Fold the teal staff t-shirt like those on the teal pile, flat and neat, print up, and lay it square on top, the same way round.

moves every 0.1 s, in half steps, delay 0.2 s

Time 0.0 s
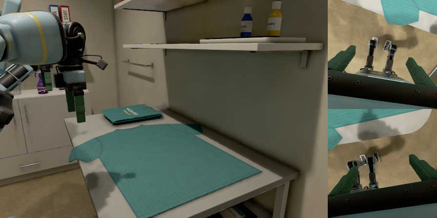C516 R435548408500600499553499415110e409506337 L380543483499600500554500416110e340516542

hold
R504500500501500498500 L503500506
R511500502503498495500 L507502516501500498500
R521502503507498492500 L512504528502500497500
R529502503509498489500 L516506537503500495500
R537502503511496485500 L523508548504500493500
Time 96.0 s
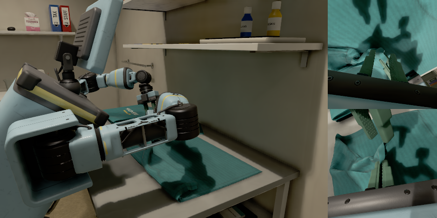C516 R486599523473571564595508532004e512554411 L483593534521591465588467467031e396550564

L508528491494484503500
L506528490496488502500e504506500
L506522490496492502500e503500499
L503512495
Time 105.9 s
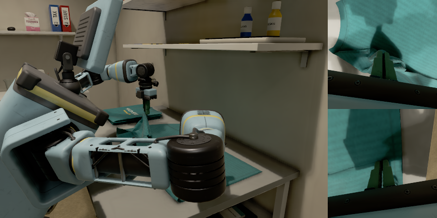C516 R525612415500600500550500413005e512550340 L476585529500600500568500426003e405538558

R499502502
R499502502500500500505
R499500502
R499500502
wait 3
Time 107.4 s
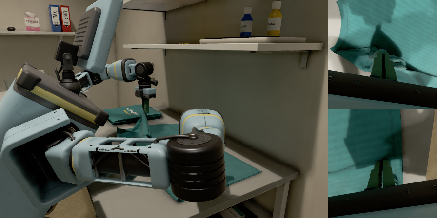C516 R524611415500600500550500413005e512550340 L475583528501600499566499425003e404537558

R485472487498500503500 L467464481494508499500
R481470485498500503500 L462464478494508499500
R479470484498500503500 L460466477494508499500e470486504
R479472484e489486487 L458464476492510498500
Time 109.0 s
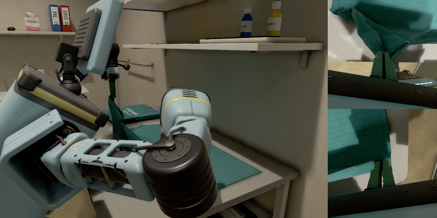C516 R504590400490599494549500413005e504547328 L439559508507597478541477412003e380536563

R477502484497500505500 L465506480
R482500487 L474504485498504499500
R486500492499500502500 L483504490
L491502495498502499500
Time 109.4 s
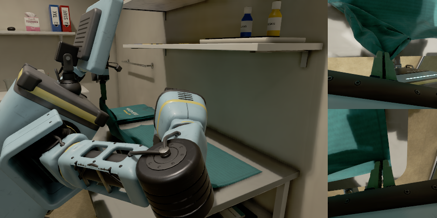C516 R498590396486599492549500413005e502548325 L430560503508597476537475411003e376539564

R498500499499500502500
L500500500
hold
hold
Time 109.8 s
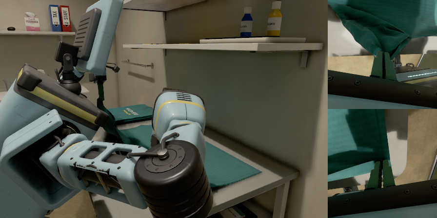C516 R497590395485598492549500413005e501548324 L429561502508596475536473411003e374540565

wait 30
R503500502 L505500503
R505500503 L512500507501498503500
R509500505 L519500511
R511502504 L526502515502496501500
R513502505 L531504518503496502500
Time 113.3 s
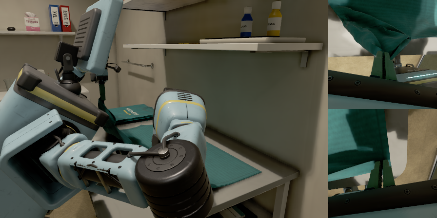C516 R498590396485598492549500413005e502548324 L430561503507597475537474411003e375540565

R516502509 L536504521504496505500
R519504511497500501500 L542506524504496505500
R521504512 L543508525504496505500
R519506511 L543512525503496506500e527498497
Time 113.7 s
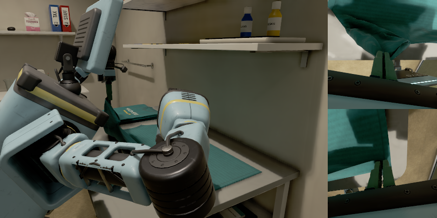C516 R501591398484598491549500413005e503548326 L438562507505597477540477411003e380540564

R519506511 L544514523503496506500e528496495
R520506509499500502500 L544518523504496505500
R520508509 L540524523503496506500
R517510510499500502500 L538530522503498506500
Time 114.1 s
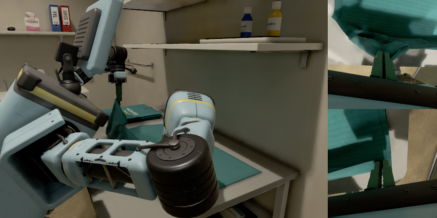C516 R505592400484598490549500413005e505547329 L447564513501598479544481412003e387539564

R516512509498500503500 L538536522501498505500
R517514510498500503500 L537540519501498505500
R517516510498500503500 L537542519503498506500
R516518509498500503500 L536544521503498506500
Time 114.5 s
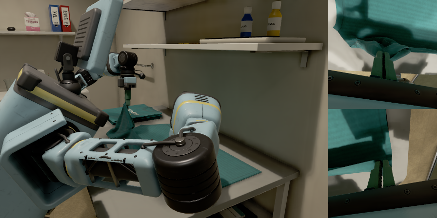C516 R509594402481598489549500413005e507548332 L456572517497598481546484413003e393542563

R516518509 L536544521503498506500
R516516509499500502500 L536542521503498506500
R516516509498500503500 L535540520501498505500e527510493
R516516509498500503500 L536540518500500507500e526508492
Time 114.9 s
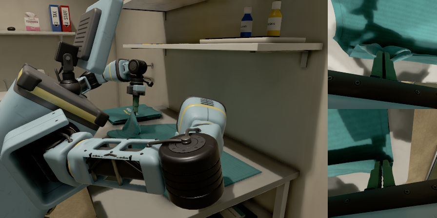C516 R513599404479597488549500413005e509549336 L465582523491598483548490413003e401546562

R516516509498500503500 L537538519500500507500
R514518508498500503500 L537538519500500507500
R516516509498500503500e507498516 L535538520500500507500
R516514509498500503500e507498516 L533538519500500507500
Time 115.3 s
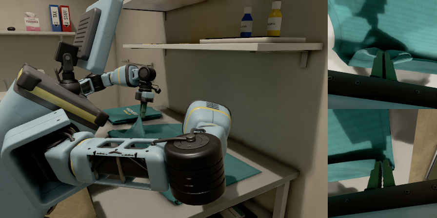C516 R516602406476596486549500413005e511550339 L472590526486598483549492413003e407548560

R516514509498500503500e506500513 L535540520501500505500
R514516508498500503500 L536538518501500505500
R514516508498500503500 L534538517500500507500
R512516507 L530534515500500507500
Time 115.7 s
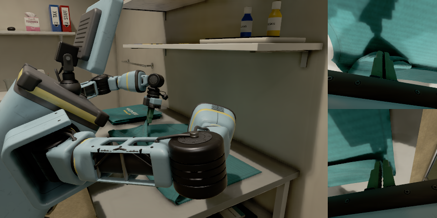C516 R520605408474595485549500413005e513550342 L479599531481597483549495413003e414552557

R511514504499500502500 L525530512501500505500
R509510505499500502500 L521524512502500504500
R507508504499500502500 L517522510501498503500
R507506504499500502500 L514518508
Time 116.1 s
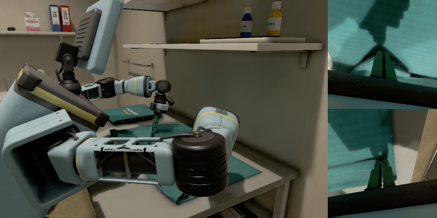C516 R522608409472595484550500413005e514551345 L486606534476596483549498413003e422555552

R505506503 L510512506501500503500
hold
hold
L500500500
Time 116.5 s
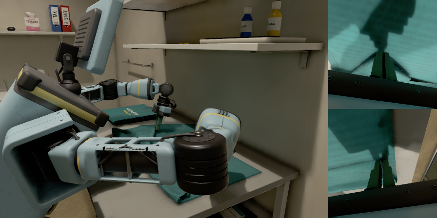C516 R524610410471594483549500413005e515552347 L488609535474595483550499413003e426557550

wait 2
R499502497 L498502499
R498504496 L495506497
R496504495 L493508496502500501500
R496504495 L495506497
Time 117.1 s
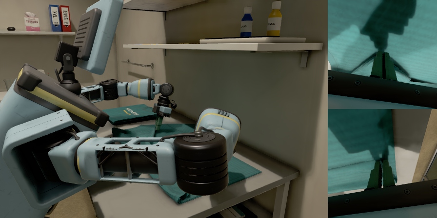C516 R524610410471594483550500413005e515552347 L488609535474595484550499413003e426557550

hold
L498502499
hold
hold
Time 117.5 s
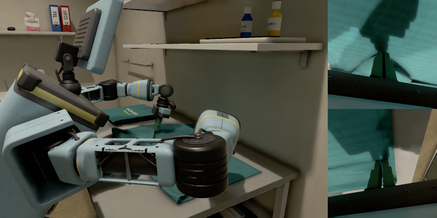C516 R523611409471594483550500413005e514552346 L487611535473595484550500413003e425558550

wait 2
R501500498499500502530 L500500500500500500534
R502500497
R502500497
R502500497 L500498500
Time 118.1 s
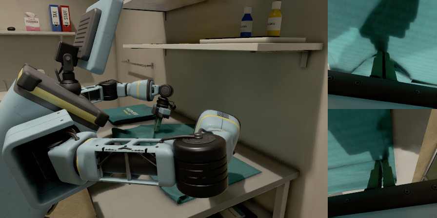C516 R523611409470594483550500413007e514552346 L487611534473595484550500413004e425558550

R502498497
R502498497
hold
hold
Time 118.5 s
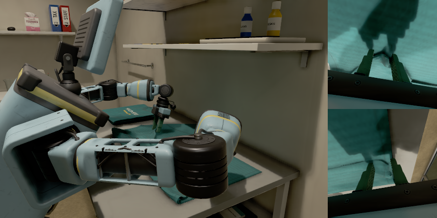C516 R523611408470594483550500413035e514552345 L487611534473595484550500413037e425558550

hold
R502492501501500498500 L505490503501500498500
R505480503502500497500 L510478506502500497500
R510468506503500495500 L514466508503500495500e508478493
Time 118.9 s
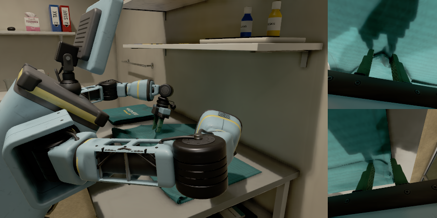C516 R523610408470594483549500413035e514552345 L487610535473595484550500413037e425558550

R514464508503500495500 L519460511503500495500e506472490
R521464512504500493500 L527460513505500491500
R529466517506500490500 L534466517508500486500
R538474522508500486500 L539474520512500479500
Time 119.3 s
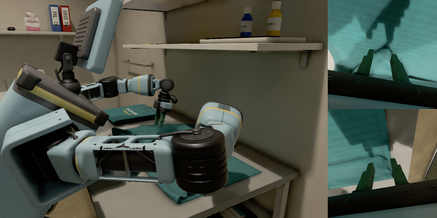C516 R526603409474595485549500413035e514550345 L491603537477596486550500413037e426554549

R544482528507500483500 L544478523514500476500
R553486533510500483500 L546480524515500474500
R560488537511500481500 L547484522515500474500
R563490539511500481500e506488529 L546486524515500474500
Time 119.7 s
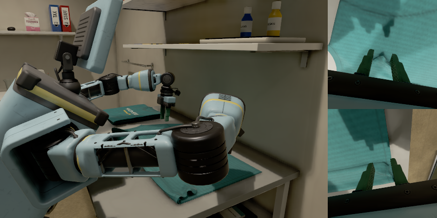C516 R535598415484598491549500413035e514547348 L500597541493600495550500413037e427550547

R564490541510500483500 L548486525515500474500e498486499
R567492541511500481500 L550488526515500474500
R565496540511500481500 L551488524515500474500
R560502537510500483500 L552496525515500474500
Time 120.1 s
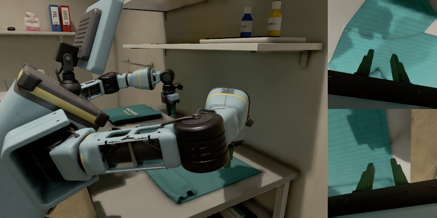C516 R549595423498600499549500413035e516545354 L510594547512599507550500413037e427548547

R557502537509500484500 L556496527515500474500
R556506535509500484500 L556502527514500476500
R557512533509500484500 L558510528514500476500
R555518534508500486500e505508531 L561518530514500476500
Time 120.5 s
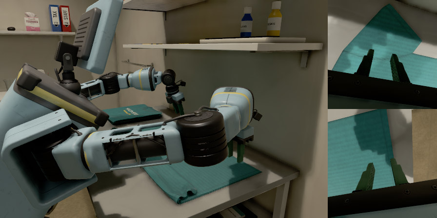C516 R562596432510599506549500413035e518546361 L522593553531594518550500413037e428548546

R555522534508500486500 L563526531514500476500
R553522533508500486500 L561530530513500477500
R549524531508500486500 L558534531513500477500e525526480
R542524527507500488500 L554532526511500481500
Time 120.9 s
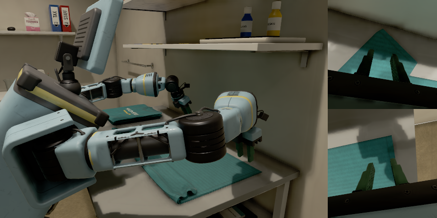C516 R576600440521597513549500413035e519549370 L537598560548583528550500413037e434555542

R534522522506500490500 L544530523509500484500
R526516515504500493500 L534524517507500488500
R517510510503500495500 L524516511505500491500
R509506505 L513508505
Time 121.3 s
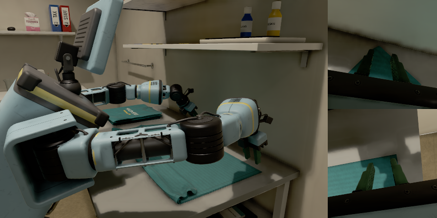C516 R583605444528595516549500413035e520552374 L546604565557575533550500413037e438559538

R503502502
hold
hold
R500506500 L500504500
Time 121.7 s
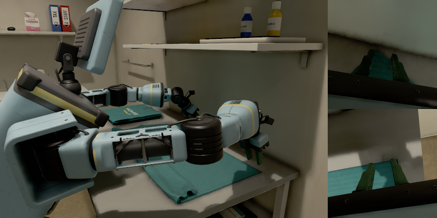C516 R585606445530594517549500413035e520554376 L549606566559573534550500413037e440562535

R501512498 L501512498
R502518497 L503518499
R503520495 L503520499
R505522496e500504500 L503522499
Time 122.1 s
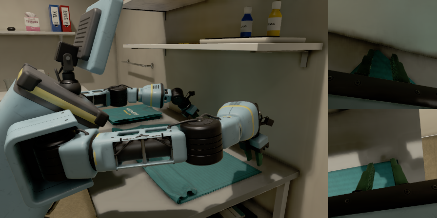C516 R585607445530594517549500413035e520554376 L549608566559573534550500413037e440562535

R505520496 L501522498
R503516499 L501518498
R501514498 L503514499
R501510498
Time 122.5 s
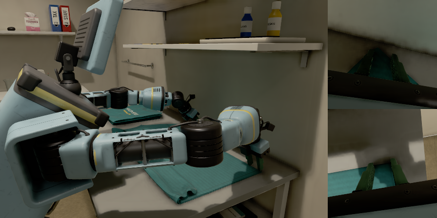C516 R586612444530594517549500413035e520556376 L549612565559573534550500413037e441565534

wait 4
L502504501
hold
hold
hold
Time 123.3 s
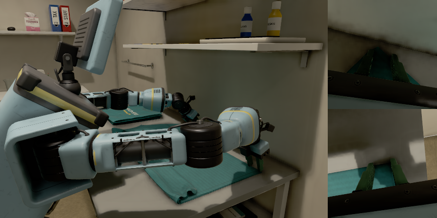C516 R586612444530594517549500413035e520556376 L549613565559573534550500413037e442566533

R501510498500500500497 L503506499500500500497
hold
R500508500499500502497 L502506501500500500497
hold
R498508503499500502497 L501506503500500500497
hold
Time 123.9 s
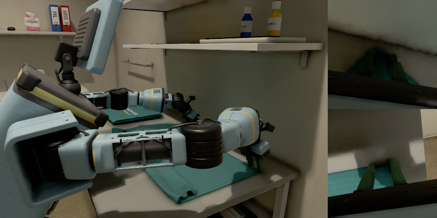C516 R586612444530594517549500413032e520556376 L550613565560573534550500413032e442566533

R498508503500500500497 L499506502499500502497
R497508505
R497508505499500502497 L501506503502500501497
R496508507
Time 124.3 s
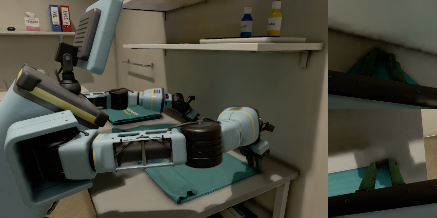C516 R586612444530594517549500413027e520556376 L550613565560573533549499413027e441566534

R497508505499500502497 L501506503499500502497
R496508507
R497508505502498501497 L499506502500498500497
R496508507
